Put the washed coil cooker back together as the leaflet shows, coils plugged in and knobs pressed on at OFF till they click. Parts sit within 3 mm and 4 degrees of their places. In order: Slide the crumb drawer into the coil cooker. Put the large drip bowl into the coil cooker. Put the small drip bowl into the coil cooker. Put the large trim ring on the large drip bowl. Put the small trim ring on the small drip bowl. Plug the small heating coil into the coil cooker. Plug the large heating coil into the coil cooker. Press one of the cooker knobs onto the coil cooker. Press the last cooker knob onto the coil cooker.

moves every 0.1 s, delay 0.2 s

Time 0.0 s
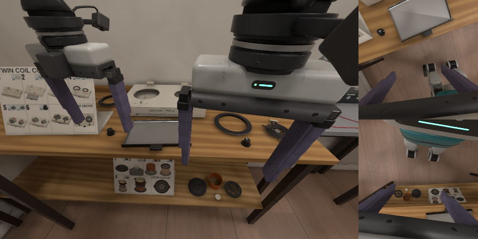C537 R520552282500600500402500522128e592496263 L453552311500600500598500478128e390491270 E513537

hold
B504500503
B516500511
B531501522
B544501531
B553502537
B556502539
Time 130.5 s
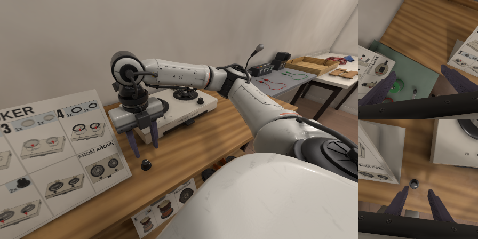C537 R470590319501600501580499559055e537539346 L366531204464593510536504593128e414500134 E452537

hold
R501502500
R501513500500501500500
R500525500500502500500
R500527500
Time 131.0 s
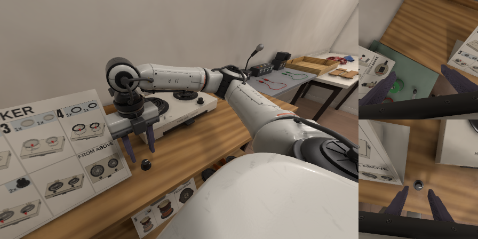C537 R469592318500600500581500559055e538540346 L366531204464593510536504593128e414500134 E452537

R501523500500501500500
R500516500
R500510500
R500505500
hold
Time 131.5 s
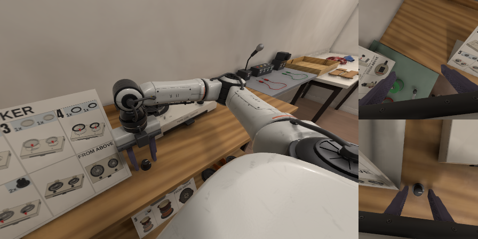C537 R469604318500600500582500558055e539545346 L366531204464593510536504593128e414500134 E452537

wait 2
R500500500500500500460
R500500501500500500460
R500500501500500500460
R500500500500500500460
R500500499500500500468
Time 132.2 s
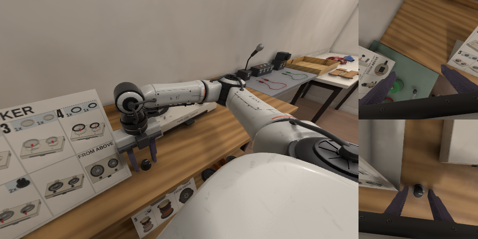C537 R469604318500600500582500558043e539545346 L366531204464593510536504593128e414500134 E452537

hold
R500496500
R500489500
R500478502500499500500
R501469506500497500500
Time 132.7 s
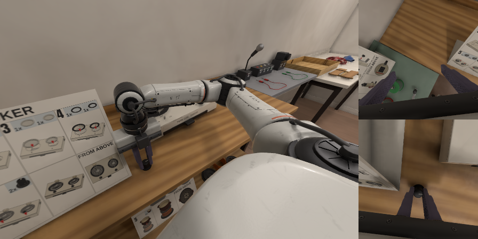C537 R469603318500600500582500558023e539545346 L366531204464593510536504593128e414500134 E452537

R504465515500488500500
R507466527500474499500
R509472535500465499500e515481500
R510479537500461500500e518484500
R510484536500459500500e513490499
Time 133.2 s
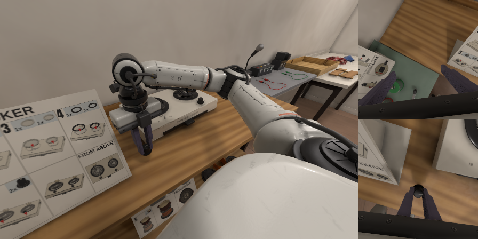C537 R471586327500600500563500578023e543536346 L366531204464593510536504593128e414500134 E452537

R510488535501459500500e512493499
R511489535501459500500e511492499
R511488535501458500500e509493499
R512491538501459500500e507496499
R513492543500459500500e506498499
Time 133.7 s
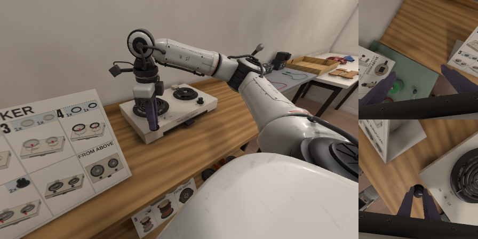C537 R477579347500600500491500600023e549533346 L366531204464593510536504593128e414501134 E452537

R512496540500466500500
R509504529501479500500
R505507517501489500500
R502505507
hold
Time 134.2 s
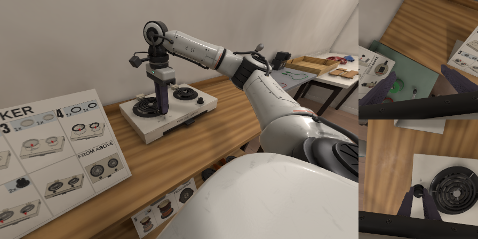C537 R483577366500600500438500578023e552532346 L366530204464593510536504593128e414500134 E452537

R500500499501500500500
hold
hold
R499507500
R499515500499500500500
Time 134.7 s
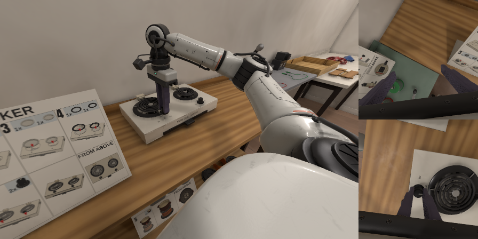C537 R483577366500600500436500577023e552532346 L366531204464593510536504593128e414500134 E452537

R499515500
R500510500
R500508499
R500507499
hold
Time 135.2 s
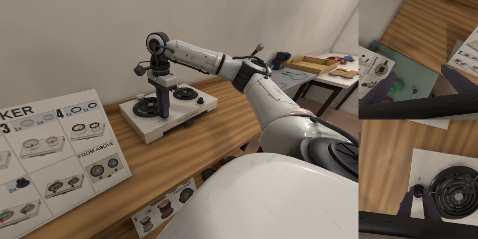C537 R483583366500600500436500577023e553535346 L366531204464593510536504593128e414500134 E452537

hold
R499502501
R498500502
R497499500
R497499498
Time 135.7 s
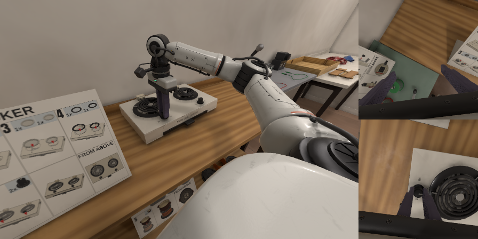C537 R483584367500600499436501577023e552535346 L366531204464593510536504593128e414500134 E452537

R499499497
R501499496
R502499497
R503499499
R502499501499500500500
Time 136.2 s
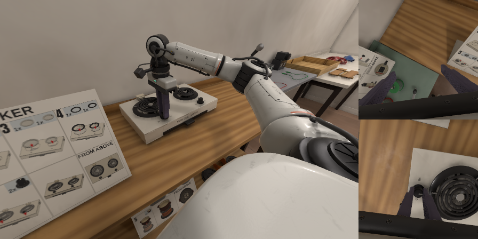C537 R483584366500600501436499577023e553535345 L366531204464593510536504593128e414500134 E452537

R501499502
R499499502
R498499502
R499501500
R500502499
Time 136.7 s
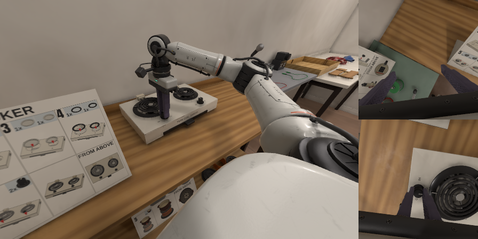C537 R483584367500600499436501577023e552535346 L366531204464593510536504593128e414500134 E452537

R500502499
hold
hold
R500504500
R500507500
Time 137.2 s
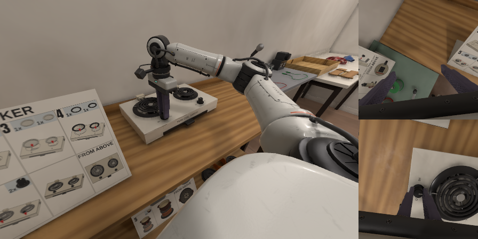C537 R483585366500600500436500577023e553535346 L366531204464593510536504593128e414500134 E452537

R500508499
R500508499
R500509500
R500510500
hold
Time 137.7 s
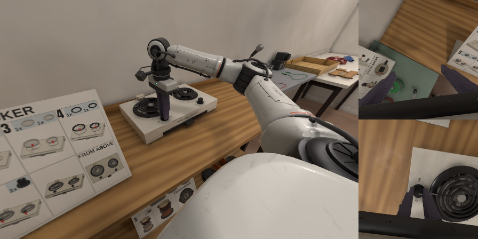C537 R483586367499600500436499577023e553536346 L366531204464593510536504593128e414500134 E452537

hold
R500505499
R500500499
R500498499
R500497499
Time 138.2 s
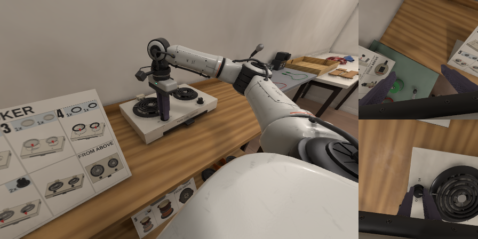C537 R483586366500600500436500577023e553536346 L366531204464593510536504593128e414500134 E452537

R500496499
hold
hold
R500499499500500500500
hold
hold
hold
R500500500
hold
hold
hold
R500500500500500500522
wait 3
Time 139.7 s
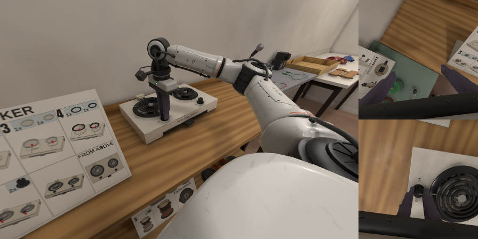C537 R483586366499600500436500577023e553536346 L366531204464593510536504593128e414500134 E452537

hold
hold
R500497500
R500485499
R500473498
